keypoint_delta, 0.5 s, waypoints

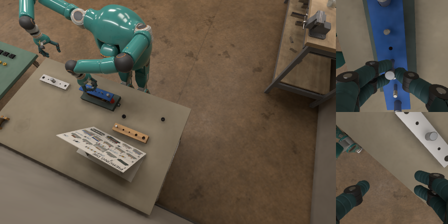R -822 915 860, -1 100 0, -91 -1 -41, 63, tips 0 -41 145, 12 39 146, -12 39 147. L -524 973 606, 2 100 5, -53 6 -85, 4, tips 0 12 145, 12 -8 147, -12 -10 147. Base. Camera 1983, -2 92 40, 100 2 0

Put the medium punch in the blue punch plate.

R500500500504500502496500498t500500500i500501500m500501500 L500512500502499504498500496t500492497i500505498m500508497 B500500500
